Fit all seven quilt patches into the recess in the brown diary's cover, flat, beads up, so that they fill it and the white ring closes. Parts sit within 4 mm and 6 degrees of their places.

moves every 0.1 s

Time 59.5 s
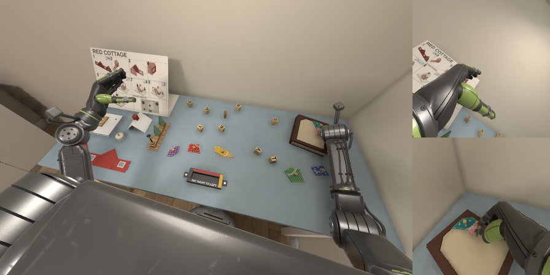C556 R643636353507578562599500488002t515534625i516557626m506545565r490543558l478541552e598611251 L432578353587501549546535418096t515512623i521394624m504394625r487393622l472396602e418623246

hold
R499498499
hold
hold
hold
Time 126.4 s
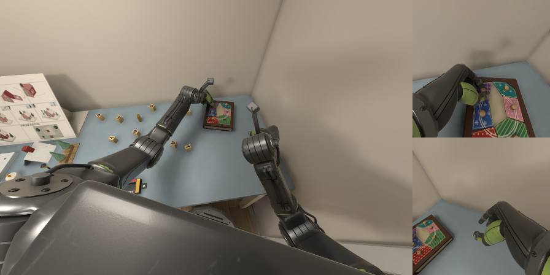C557 R549611331483578560596500527012t515528624i515566626m506544575r490540566l479540559e569624249 L510642399561579504518491402002t516466625i516441626m506456574r490460566l479461560e451608305

Lt500494498i501507497m500500499r500500499l500500499
Lt501489496i502512495m500500497r500500497l500500497
L500499499t501486495i502514495l501500497
Lm500500497r500500497
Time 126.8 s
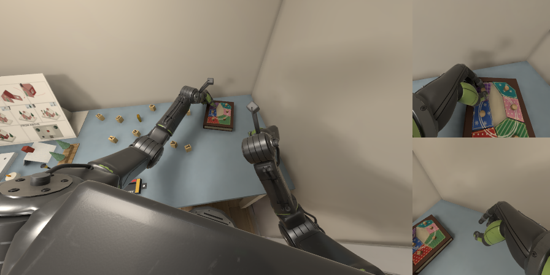C557 R549611331483578560596500527012t515528624i515566626m506544575r490540566l479540559e569624249 L510642399561579504518491402000t516465624i516443625m506456571r490460564l479461557e451608305

Lt500491497i501509497m500500497r500500497l501499497
Lt500495499i501505499m500500497r500500497
Lm500500497r500500497
L500497499504499500500m500500497r500499497l500500498
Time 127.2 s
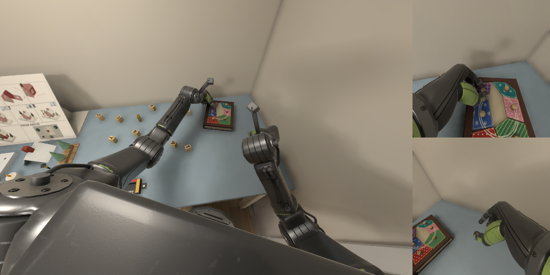C557 R549611331483578560596500527012t515528624i515566626m506544575r490540566l479540559e569624249 L510642399561579505518492402001t516465624i516442626m506456568r490460560l479460554e451608305

L501496499507499500500m500500497l500499498
L501497499509499499500
L501497500509499499500
L501499500506500499500r499498499
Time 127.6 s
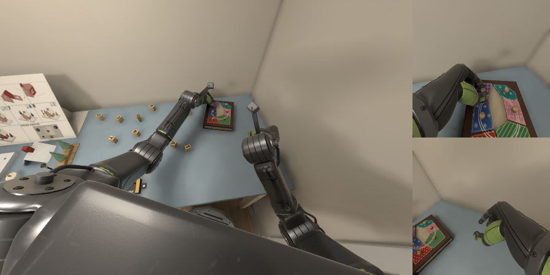C557 R549611331483578560596500527012t515528624i515566626m506544575r490540566l479540559e569624249 L511641400561578515519504402001t516465624i516442626m506456566r491459558l479459553e450611301

L501500500
L500501499
L500500497500499500500
hold
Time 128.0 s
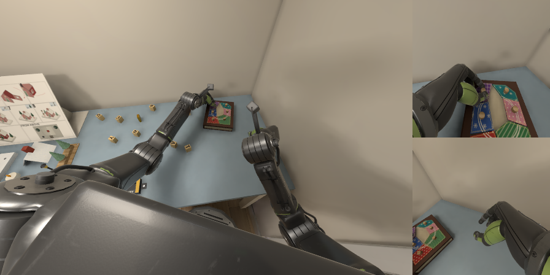C557 R549611331483578560596500527012t515528624i515566626m506544575r490540566l479540559e569624249 L511642399562577516520505402001t516465624i516442626m506456566r490458558l479459553e450612301

L499499497499499500500
L500500498497499500500e498497504
L500501499497499501500e497495507
L500501500498500501500e496495507
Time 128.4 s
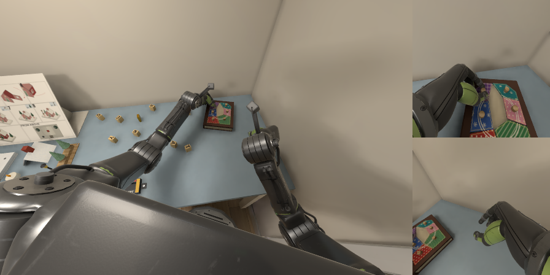C557 R549611331483578560596500527012t515528624i515566626m506544575r490540566l479540559e569624249 L510643399561578514521501402001t516465624i516442626m506456566r490458558l479459553e449611302

L500501500498500500500e497495505
Le499497503
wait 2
L500499499t500497499i500503499
Lt499500500i500501500
Lt500502500i500498500
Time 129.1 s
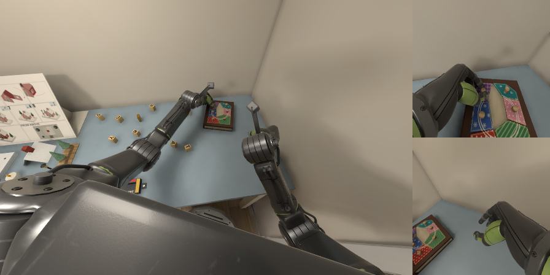C557 R549611331483578560596500527012t515528624i515566626m506544575r490540566l479540559e569624249 L510643399561578513521500402002t516466624i516442626m506456566r490458558l479459553e449610303

L500498499t500504500i500496500
L500493498t500507500i499492500m500500502r500500502l500501502
L499486498500501500500i499493500m500501505r500500503
L492477493501504501500t499503500i499496500r500500504l501503503
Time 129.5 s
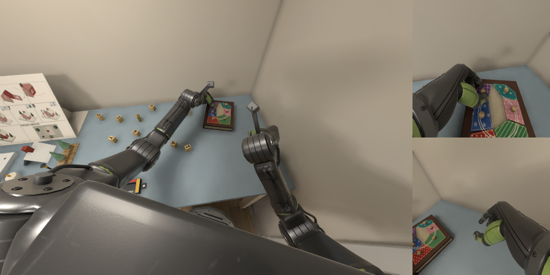C557 R549611331483578560596500527012t515528624i515566626m506544575r490540566l479540559e569624249 L510640399561578512520500402011t516472624i516435626m506456568r490458559l478460554e448610303

L482472486500507502500m500499504r500502506l501502503
L469477476500510502500t500499500m500500502r500502504l501501503
L458485469500513502500t500499500m500500502r500501503l500500502
L453493464500514502500m500500502r500500502
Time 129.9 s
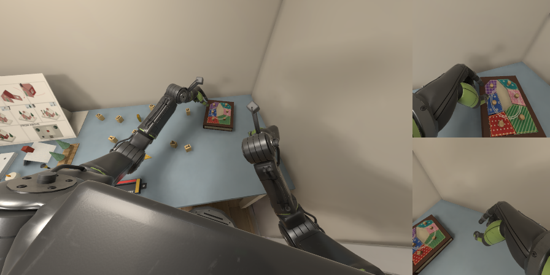C557 R549611331483578560596500527012t515528624i515566626m506544575r490540566l479540559e569624249 L498632390560580505507500400012t515472624i515434626m506456572r490460565l479461557e432610299

L452497463500514502500m500500502l500500502e443492479
L453500463500515502500m500500502e445488477
L453499464500515502500
L453499463500515502500
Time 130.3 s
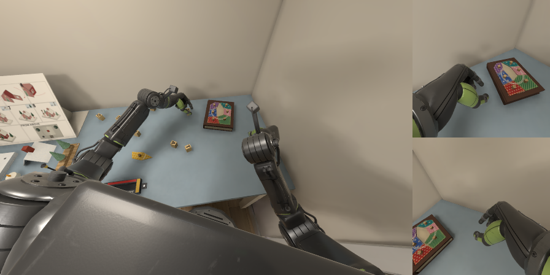C557 R550611332483578560596500527012t515528624i515566626m506544575r490540566l479540559e570624249 L478631374557582493487501401011t515472624i515434626m506456574r490460566l479462559e410606289

L453499463500514502500
L453499463500514502500
L453499463500514502500
L453499463500515502500
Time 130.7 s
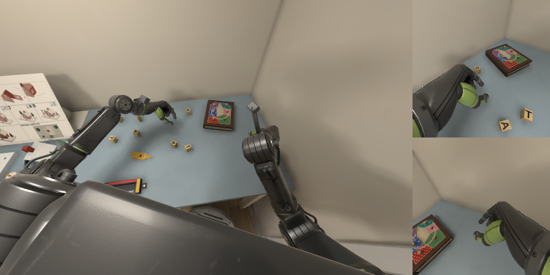C556 R550611332483578560596500527012t515528624i515566626m506544575r490540566l479540559e570624249 L458631358552584482467500405011t515472624i515434626m506456574r490460566l479462559e392596276

L453499463500515502500e475480470
L453499463501514502500e481485469
L452500463501514502500
L452501462501514502500
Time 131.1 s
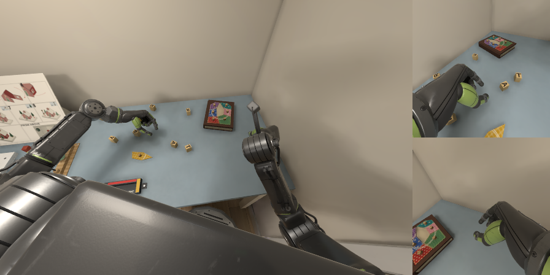C556 R550611332483578560596500527012t515528624i515566626m506544575r490540566l479540559e570624249 L438631342544586474449500414011t515472624i515434626m506456574r490460566l479462559e383589263

L455505463501514502500
L463514466501513501500
L473522472500511501500
L487524481500508501500
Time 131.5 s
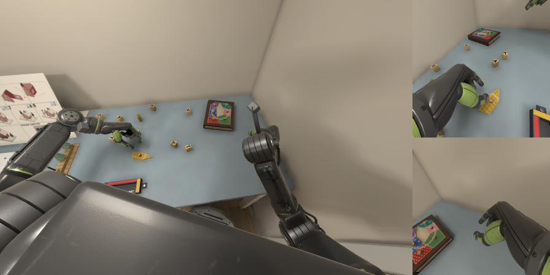C556 R550611332483578560596500527012t515528624i515566626m506544575r490540566l479540559e570624250 L422637328537587468434500425011t515472624i515434626m506456574r490460566l479462559e383590254

L497521490500505501500
L502515495500503501500
L502509498
hold
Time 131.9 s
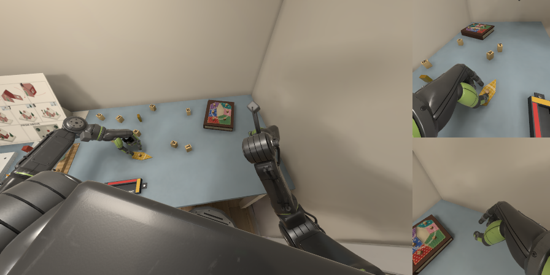C556 R550611332483578560596500527012t515528624i515566626m506544575r490540566l479540559e570624249 L421644325535587466430500429011t515472624i515434626m506456574r490460566l479462559e384592253

L501500499
hold
hold
L502502499
L503505498
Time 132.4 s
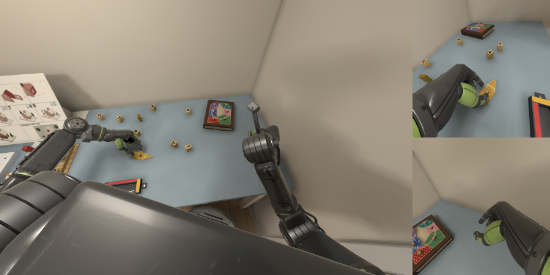C556 R550611332483578560596500527012t515528624i515566626m506544575r490540566l479540559e570624250 L421645325534587466430500428011t515472624i515434626m506456574r490460566l479462559e384592253

L504509497500501500500
L504511497t500495500i500506500
L503509497
L502506498i501506500
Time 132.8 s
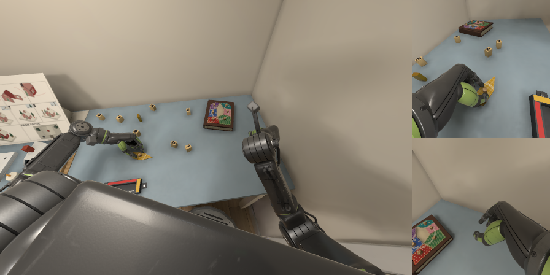C556 R550611332483578560596500527012t515528624i515566626m506544575r490540566l479540559e570624250 L422649324534587466430500429006t515468624i515438626m506456574r490460566l479462559e385594253

Lt500496500i501507500
Lt499496500i501506500
Lt499496500i501507500
Lt499497499i500505498
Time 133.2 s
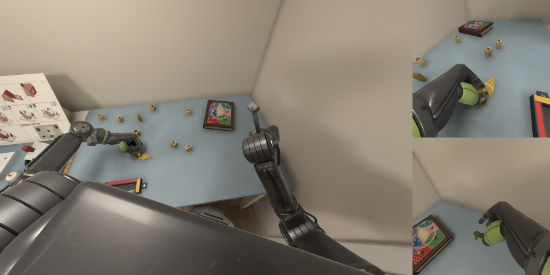C556 R550611332483578561596500527012t515528624i515566626m506544575r490540566l479540559e570624250 L422649325534587466430500429002t516466625i516442627m506456574r490460566l479462559e385594253

L501502498t499492497i501510496m500500498r500500498l500499499
Lt500486495i502515494m500500497r500500497l501500497
Li503515494m500500497l501499497
Lt501485495i503515494m500500497r500500497
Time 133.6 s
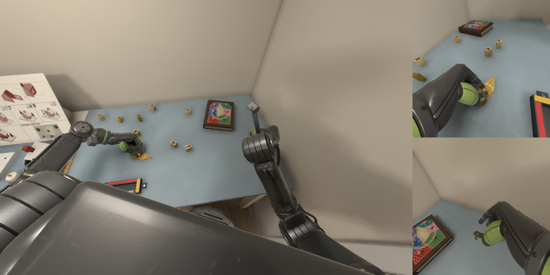C556 R550611332483578560596500527012t515528624i515566626m506544575r490540566l479540559e570624250 L423649325534588466430500429000t516465624i516444626m506456571r490460563l479461557e385594253

Lt500486495m500500497r500500497l501499497
Lm500500497
L501500498m500500497r500500497l500500498
L501494498500499500500m500500497r500500497l500500498
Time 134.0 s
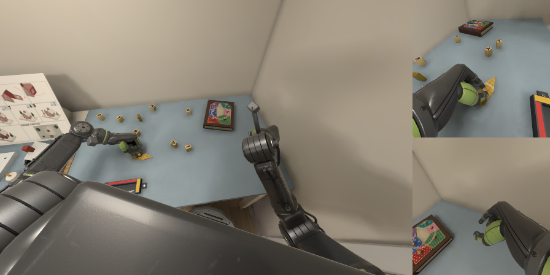C556 R550611332483578560596500527012t515528624i515566626m506544575r490540566l479540559e570624250 L423649324534587466430500429000t516465624i517444626m506456567r490460560l479460554e385594253

L501486498500498500500
L505473502500492500500t501488496i501513495m500500497r500499497l500499498
L512463506500486500500t501493498i500509497m500500497
L527465516500481500500t501494499i500507498m500499498e495492494
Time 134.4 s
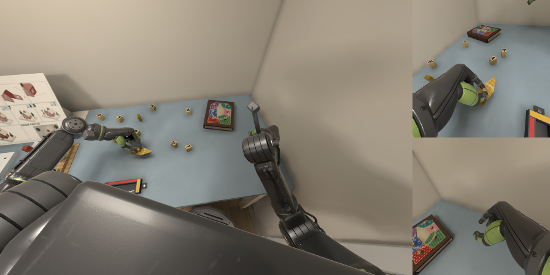C556 R550611332483578560596500527012t515528624i515566626m506544575r490540566l479540559e570624250 L427638327539587471441500419001t516466624i516444626m507456564r490459557l479459552e384592249

L541475525500477500500m500499500r499498500l500499500e496494506
L550487531500475501500t501492498i501508498e499498516
L553495534500474500500t501490497i502510497e504505525
L553498535501474500500t501489497i502511496m500500499r500500499e514518529
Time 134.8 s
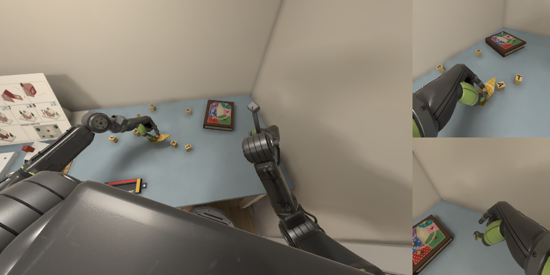C556 R550611332483578560596500527012t515528624i515566626m506544575r490540566l479540559e570624250 L447633341546588486473499404001t516466624i516444626m507455564r490457557l478458552e383590255

L552498534501474500500t501488496i502513495r500500499l500500499e529535530
L553497534501474500500t501486496i502514495e545548531
L554498534501474500500t502485495i503515494e559552533
L555498534501474500500r500499499
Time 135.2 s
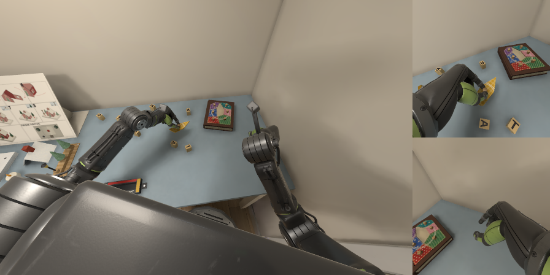C556 R550611332483578560596500527012t515528624i515566626m506544575r490540566l479540559e570624250 L470633356548588504509499400001t516465624i517444626m507455563r490457556l478458551e400608269

L554498534501474499500
L554498533501474500500
L554498532500474500500
L555498532500475500500
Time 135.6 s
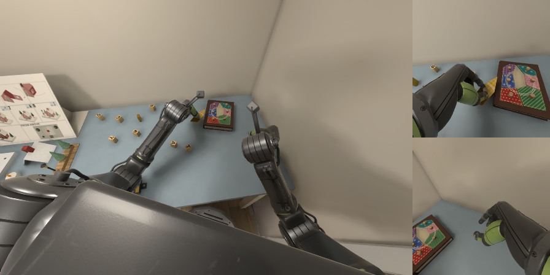C556 R549611332483578560596500527012t515528624i515566626m506544575r490540566l479540559e570624249 L492633372544587522545499411001t516465624i518444626m507455563r490457556l478458551e433620283

L555499531500476500500e568490536
L553502529500477501500e552477540
L545505526501479501500e544472538
L532510519501484500500e536479523
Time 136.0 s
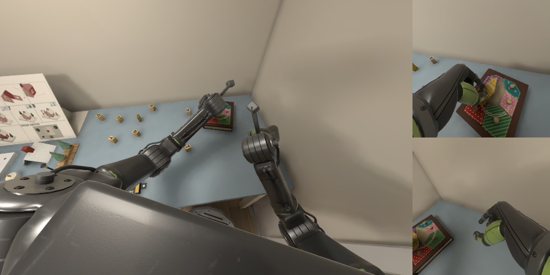C557 R549611331483578560596500527012t515528624i515566626m506544575r490540566l479540559e569623249 L512635385534588534571500429001t516465624i518444626m507455563r490457556l478458551e457613299

L519513511500489500500e527488509
L508512504500494500500
L502509500500497500500t503487496i501512495
L499505499t503492497i500508497
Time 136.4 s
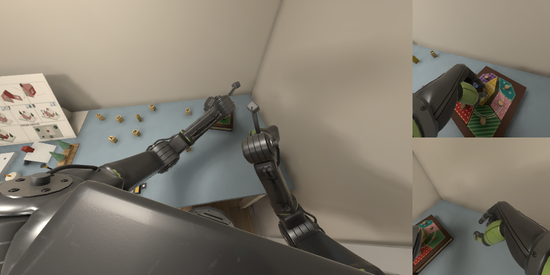C557 R549611331483578561596500527012t515528624i515566626m506544575r490540566l479540559e569624249 L515640387531588537577500436001t516465624i517444626m507455563r490457556l478458551e465610301

Lt502493498i499507498r500500501l501500501
Li500507498m500500501r500501501
hold
Lm500500502r500501501l500500501
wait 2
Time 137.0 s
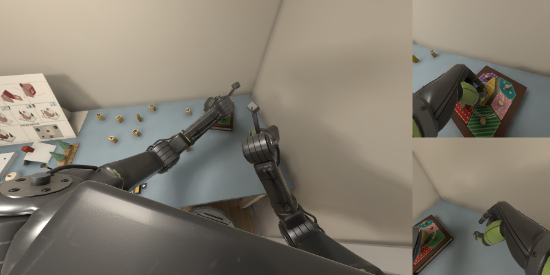C557 R549611331483578560596500527012t515528624i515566626m506544575r490540566l479540559e569624249 L515640387531588537577500436001t517466624i516443626m507455565r490458558l478459552e465610301

L499499499
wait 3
L501499501
L503499502
L505499504
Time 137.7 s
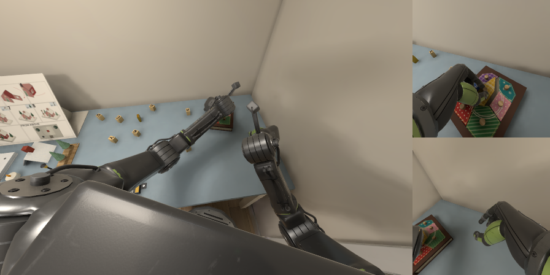C557 R549611331483578560596500527012t515528624i515566626m506544575r490540566l479540559e569624249 L516641388531588537577500436001t517466624i516443626m507455565r490458558l478459552e465609302

L506500505
L505500504t500493498
L502500502501499500500
hold
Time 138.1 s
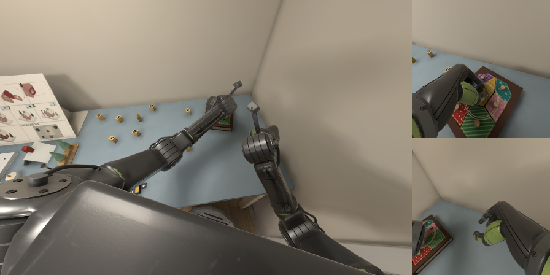C557 R549611331483578560596500527012t515528624i515566626m506544575r490540566l479540559e569624249 L518641390531588537577500436001t517466624i516443626m507455565r490458558l478459552e468608303

hold
hold
L501498500
L501498500500499500500
L501499499
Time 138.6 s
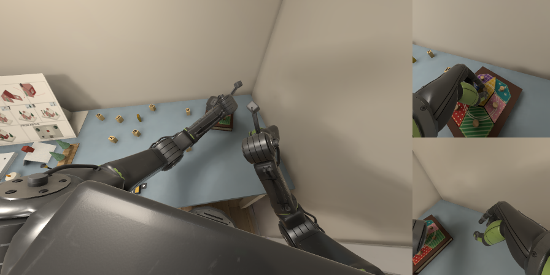C557 R549611331483578560596500527012t515528624i515566626m506544575r490540566l479540559e569624249 L518641390530587538577501437001t517466624i516443626m507455565r490458558l478459552e469607303

L500501499500499500500
L499502499
L499502499
L499502499
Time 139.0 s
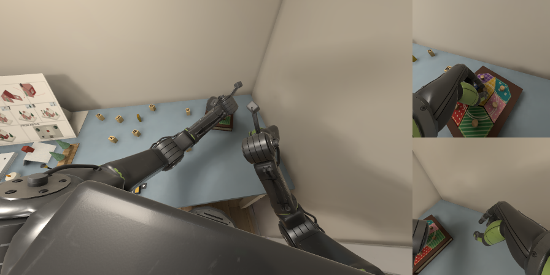C557 R549611331483578560596500527012t515528624i515566626m506544575r490540566l479540559e569624249 L518642390530587538578501437001t517466624i516443626m507455565r490458558l478459552e469608303

L499502499
L500501499
L500501499
hold
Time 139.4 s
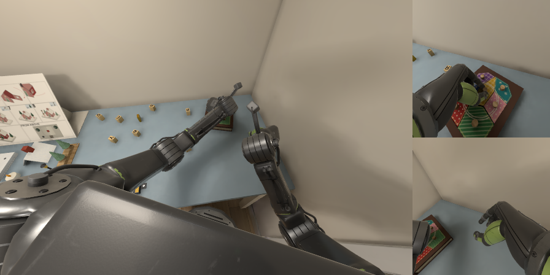C557 R549611331483578560596500527012t515528624i515566626m506544575r490540566l479540559e569624249 L518643390530587538578501437001t517466624i516444626m507455565r490458558l478459552e469608303

Lt499492498i501508497
Lt500491497i502510496m500500499
Lt500489497i502511496r500499499l501500499
L499500499t500491497i501509497l500500499
Lt500497499i500503499r500500499l500500499
L499499499t500501500i500499500m500500501r500501501l500500501
Lt500504500i500497500l500500501
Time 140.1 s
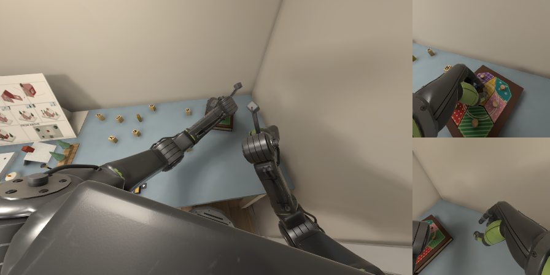C557 R549611331483578560596500527012t515528624i515566626m506544575r490540566l479540559e569624249 L518643390530587538578501437003t516467624i516443626m507455565r490458557l478459552e469608302

L499498499t500501500i500499500
L499494499t500503500i500497500
L499487499t500509500i499489500m500500502r500500502l500500501
L496476497500500499500t499514500i499482500l501502503
